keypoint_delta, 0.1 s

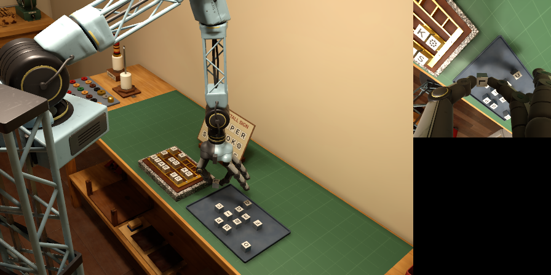R 88 987 1194, 5 100 -1, 99 -5 -13, 20, tips 0 -23 176, 30 111 168, 0 20 178, -30 111 168. Camera 1094, 3 56 83, 100 -5 0

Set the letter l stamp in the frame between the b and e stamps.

R446501529513499494483501511t500503499i500500500m500496498r500500500
